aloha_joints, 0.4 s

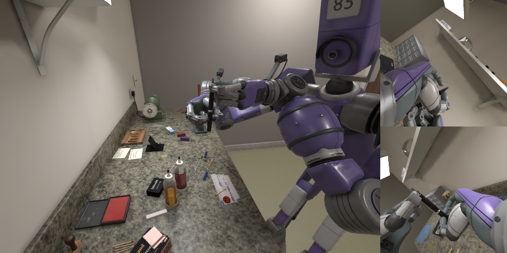R joints 80 33 -29 110 68 -55 81, 553 -4 331, 1 97 -25, 100 0 3, 2, tips 18 34 106, 20 56 107, 7 46 63, -10 44 56. L joints 94 15 -51 123 -9 -95 142, 554 -16 422, 78 -62 7, -62 -78 -2, 10, tips 18 -29 106, 18 -65 107, 6 -43 74, -10 -40 66. Torso joints 446. Camera 747 354 503, -32 -85 -41, -93 37 -4
[1.640, 0.256, -0.885, 2.149, -0.160, -1.659, 2.480, 0.10, 0.018, -0.029, 0.106, 0.018, -0.065, 0.107, 0.006, -0.043, 0.074, -0.010, -0.040, 0.066, 1.399, 0.574, -0.514, 1.918, 1.191, -0.957, 1.406, 0.02, 0.018, 0.034, 0.106, 0.020, 0.056, 0.107, 0.007, 0.046, 0.063, -0.010, 0.044, 0.056, 0.446]

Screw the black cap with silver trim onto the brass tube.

[1.712, 0.130, -0.990, 2.038, -0.360, -1.904, 2.499, 0.10, 0.017, -0.029, 0.106, 0.018, -0.064, 0.108, 0.006, -0.043, 0.075, -0.010, -0.040, 0.065, 1.401, 0.573, -0.514, 1.918, 1.190, -0.958, 1.408, 0.00, 0.019, 0.042, 0.102, 0.021, 0.048, 0.102, 0.007, 0.046, 0.063, -0.010, 0.044, 0.056, 0.446]
